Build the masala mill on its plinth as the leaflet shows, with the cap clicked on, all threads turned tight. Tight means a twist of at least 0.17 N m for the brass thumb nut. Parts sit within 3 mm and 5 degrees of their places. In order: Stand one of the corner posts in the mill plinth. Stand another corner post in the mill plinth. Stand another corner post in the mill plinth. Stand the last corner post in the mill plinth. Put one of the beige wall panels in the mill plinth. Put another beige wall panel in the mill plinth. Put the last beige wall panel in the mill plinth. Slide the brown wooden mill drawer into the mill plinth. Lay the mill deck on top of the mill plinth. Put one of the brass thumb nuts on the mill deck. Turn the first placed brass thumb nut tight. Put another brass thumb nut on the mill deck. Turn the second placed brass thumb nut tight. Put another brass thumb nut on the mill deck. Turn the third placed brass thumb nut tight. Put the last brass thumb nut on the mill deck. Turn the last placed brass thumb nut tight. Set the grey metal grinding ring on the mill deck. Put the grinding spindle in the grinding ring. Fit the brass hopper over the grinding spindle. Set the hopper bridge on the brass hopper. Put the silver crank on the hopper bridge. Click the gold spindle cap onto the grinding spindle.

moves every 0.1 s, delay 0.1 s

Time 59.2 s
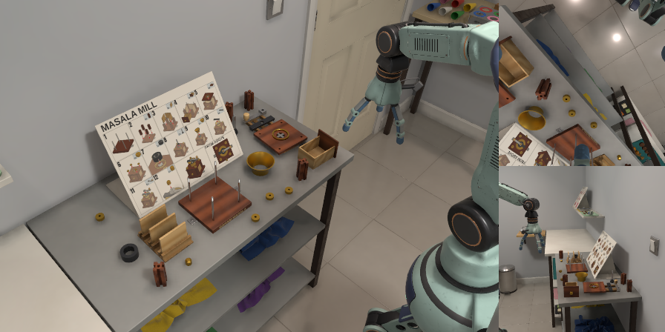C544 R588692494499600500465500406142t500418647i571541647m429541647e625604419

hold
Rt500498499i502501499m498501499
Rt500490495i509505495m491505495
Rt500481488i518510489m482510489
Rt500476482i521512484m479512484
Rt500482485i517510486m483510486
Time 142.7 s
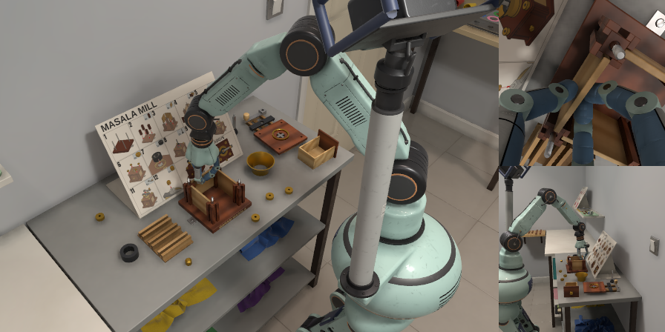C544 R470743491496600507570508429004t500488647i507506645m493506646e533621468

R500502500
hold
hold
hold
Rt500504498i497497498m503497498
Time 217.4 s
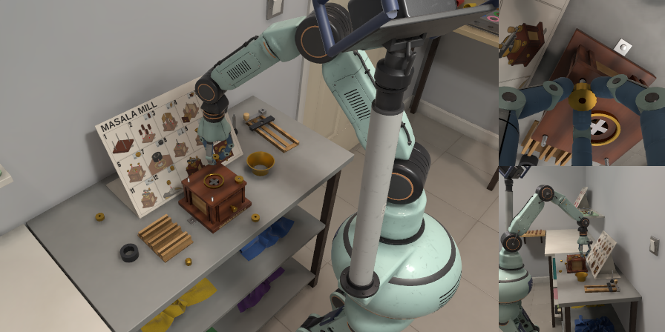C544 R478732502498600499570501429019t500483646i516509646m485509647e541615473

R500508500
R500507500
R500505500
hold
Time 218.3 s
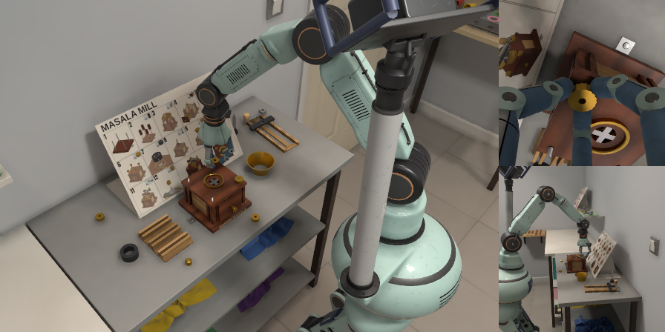C544 R478735502498600500553501415019t500483646i515509646m484509647e540616473

R500501500500551500500
R500501500500554500500
R500501500501557500500
R500500500501556500500
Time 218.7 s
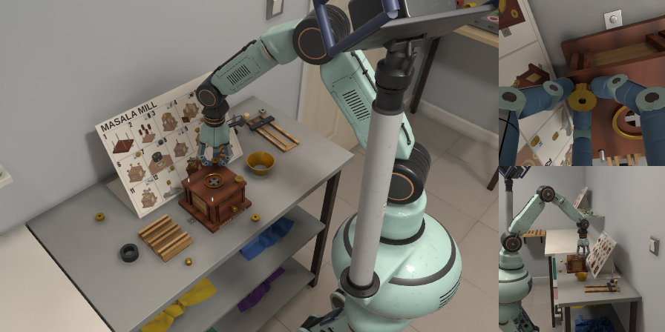C544 R478735502498600501480501402019t500483646i515509646m485509647e540616473

R500500501500557501500
R499501501500557501500
R499501501500556500500i486495494m514490492
R499500501500556500500
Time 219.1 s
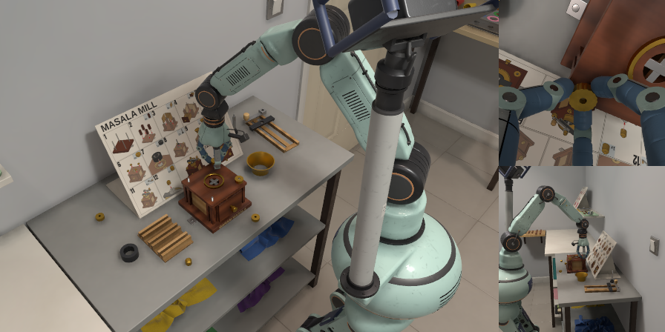C544 R478735502500600503413501451019t500483646i516509646m485510647e540617473

R500500501500556500500
R500501501500557500500
R500501501500556500500
R500500501501556501500
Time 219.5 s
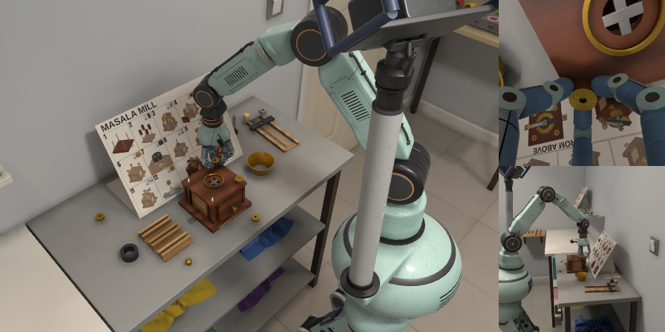C544 R478735502502600502405501533019t500483646i516509646m485509646e539617473

R500500502501556501500
R500501502500556500500
R500501502500556500500i484496493m513490492
R500500502500556500500
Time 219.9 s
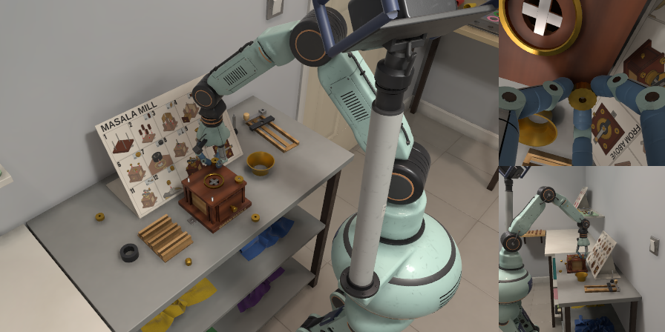C544 R478735502502600500461501592019t500482646i516508646m485509646e539618473

R501500501500557500500
R501501501500557500500
R501500501500556501500
R501500501501557500500
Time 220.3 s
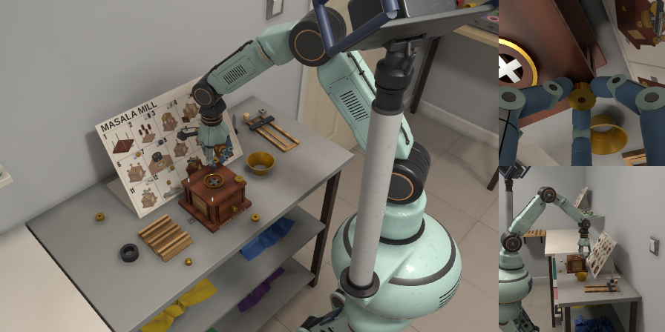C544 R478735502502600498543501590019t500482646i515508646m485508646e539618474

R501500501500557500500
R501500501500555500500
R501500501500552500500
R501500500500547500500t500508496i490497495m511494494
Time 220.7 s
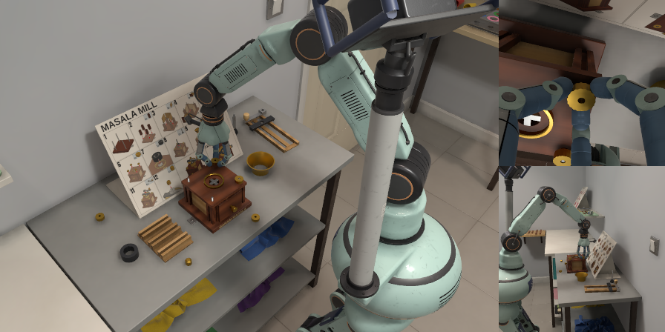C544 R478735502500600497596501528019t500482646i515509646m484508646e540617474

R501500500500537500500t500503499i497499499m504498498
R501500500501525500500t500499500i501500500m499500500
R501500500501505500500t500497500i503502500m498501500
R500500500500484500500t500495500i504503500m496502500
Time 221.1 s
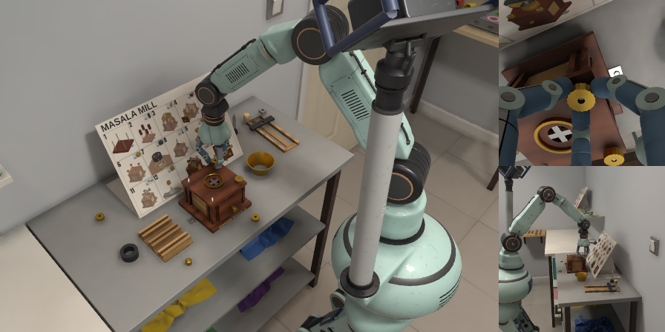C544 R478735502499600498598501481022t500481647i516509646m483509647e540617474

R500500500500467499500
R500499500500457499500
R500499499500449500500i502501500m499501500
R501499500501445500500m500501500
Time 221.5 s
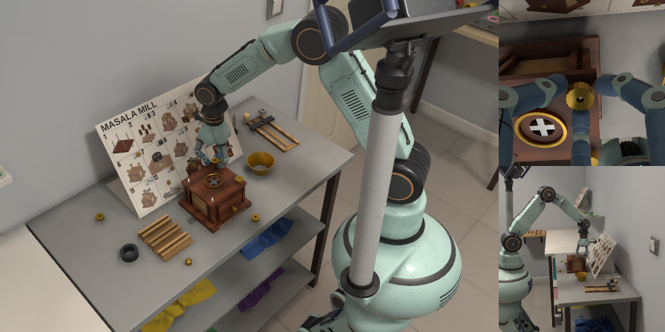C544 R478734502500600498594500534030t500476647i520511646m479511647e540617474

R501499500501443500500m500501500
R500499500500443500500
R500499501500443500500
R500499501500443500500
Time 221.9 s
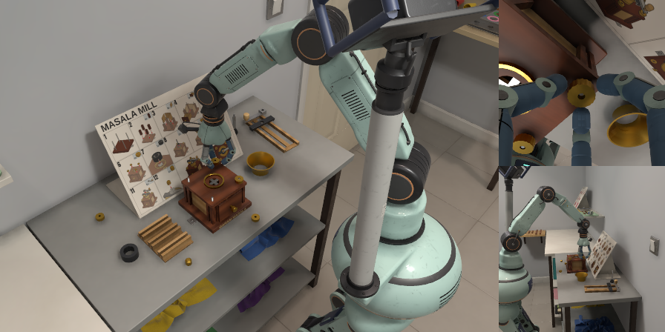C544 R479734502501600499536500593031t500476647i521512646m479511647e540617473

R500499501500442500500
R500499501500442500500
R500500501500443500500
R499500501500443500500
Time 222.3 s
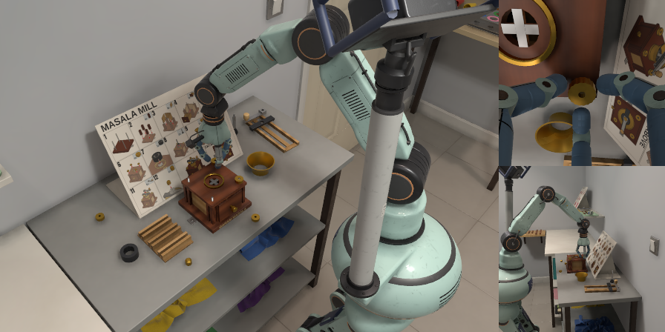C544 R479734502500600500452500588031t500476647i521512646m479512647e540616473

R499500501499443500500
R499500500499443499500
R499500500500443499500
R499500500500442500500
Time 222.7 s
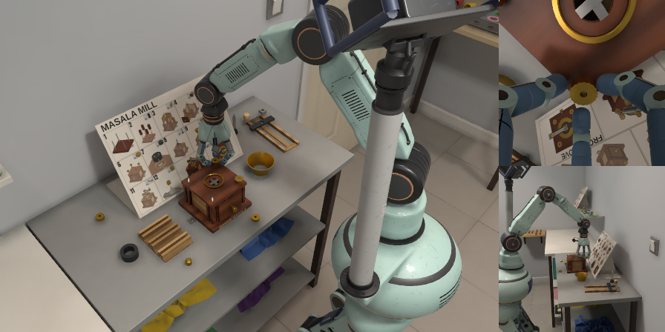C544 R478734502500600500402500521031t500476647i521512646m479512647e540617473

R499500499500443500500
R499500499500442500500
R499500499500442500500
R500501499500442500500
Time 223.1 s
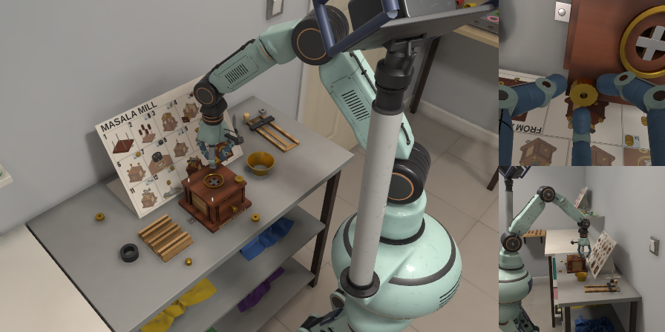C544 R478734502500600500421500439031t500476647i521512646m479512647e540617473

R500501499500442500500
R500500499500442499500
R500500499500442499500
R500500499500443500500
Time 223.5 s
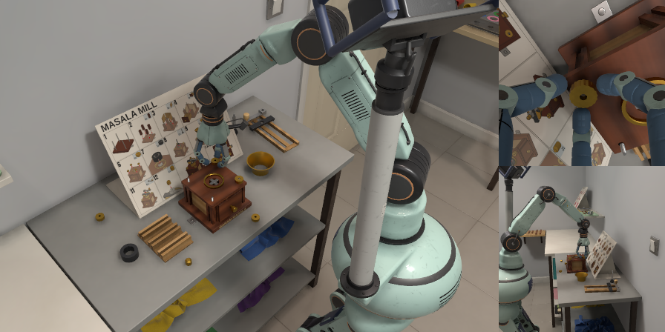C544 R478734502500600500496500400031t500476647i521512646m479512647e540617473

R500500499500447500500
R501500499500452500500t500505500i496498500m505498500
R501500499500462500500
R500500500500472500500t500505500i496498500m505497500
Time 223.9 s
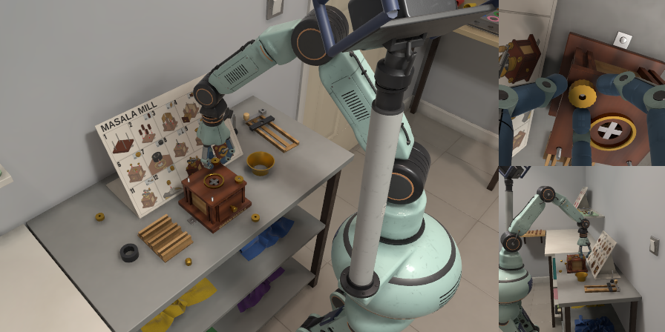C544 R478734501500600500565500424028t500479647i519511646m481511647e540617473

R500500500500484500500t500501500i496498500m505497500
Ri496498500m505497499
Rt500504498i497498498m505498497
Rt500509497i492495496m509496495
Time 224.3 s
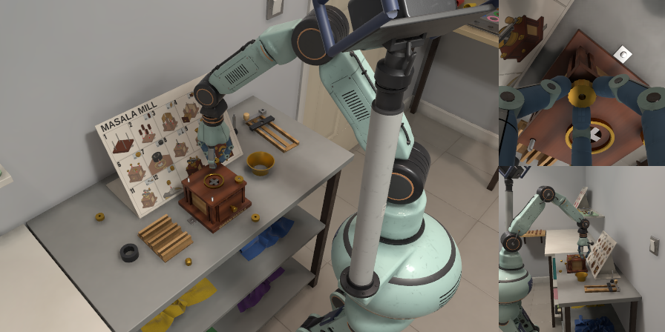C544 R478734501500600500579500439022t500480647i516510647m484508647e540617473

R500501500500502500500t500513494i488492492m514493492
R500500500500511500500i487492493
R500500500500522500500
R500500501500534500500t500507497i491495496m509495496
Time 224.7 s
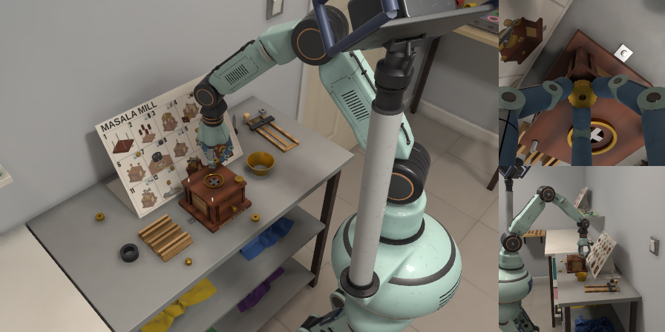C544 R478734501500600500575500434019t500482646i516509646m485508646e540617473

R500500501500543500500
R500500501500551500500i491494495m510495495
R500500501500555500500t500509496i489493494m511494494
R500500501500557500500i488492493m513493493
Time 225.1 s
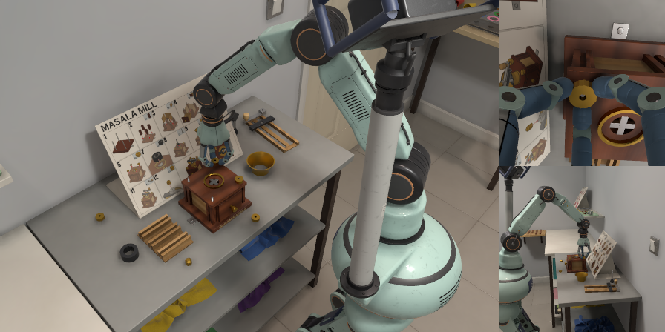C544 R478734502500600500512500401020t500482646i516510646m485509646e540617473

R500500501500557500500t500510495i487492493
R500500501500558501500
R500500501501558501500
R501500501500557500500
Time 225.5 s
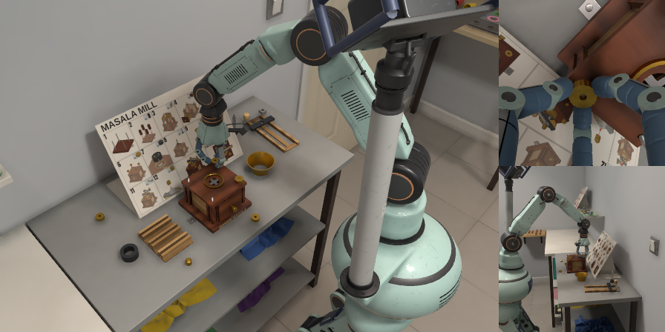C544 R478734502500600500432500426019t500483646i517509646m486509646e540617473

R501500501500558500500
R501500501500558500500
R501500501500557500500
R501500501500558500500
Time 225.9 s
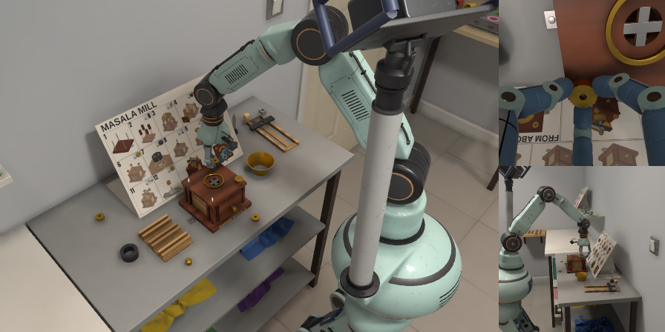C544 R478734502500600500400500504019t500483646i517509646m486509646e540617473

R501500501500557500500
R501500500501558501500t500510496i485494493m511492494
R501500500501557501500
R501500500500558500500
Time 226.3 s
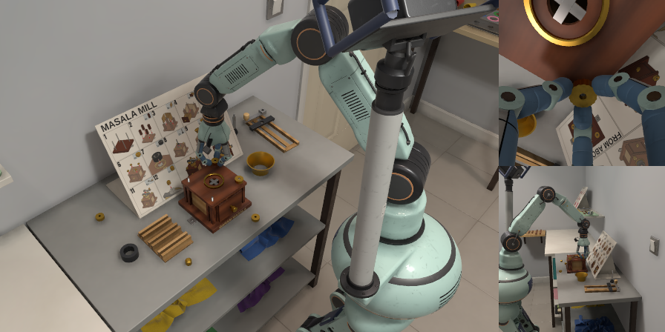C544 R479734502500600500438500579019t500482646i517509646m487508646e540617473

R501500500500558500500
R501500500500558500500
R501500500500557500500
R500500500500557500500
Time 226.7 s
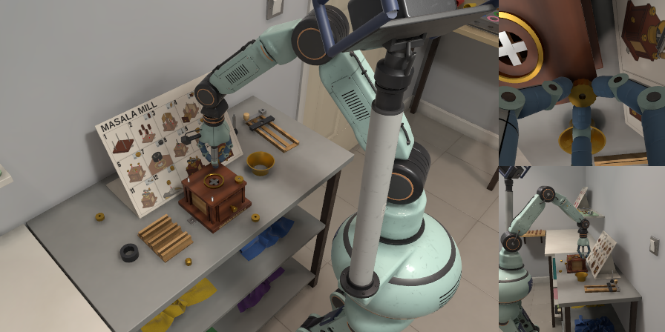C544 R479734502500600500520500598019t500482646i517509646m486508646e540617473

R500500500501558500500
R500500500501558500500
R500500500500556501500
R500500500500553501500
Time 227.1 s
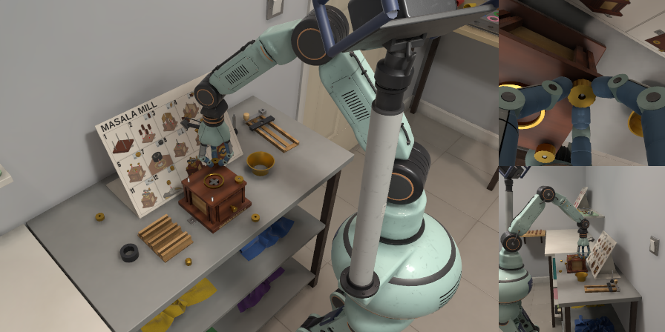C544 R479734501500600500588500548019t500482646i516509646m486507646e540617473

R500500500500549500500t500508496i490495495m509496495
R500500500500538499500t500503499i497498499m503499499
R500500500500526500500t500499500i501501500m499500500
R500500500501505500500t500497500i503502500m498501500
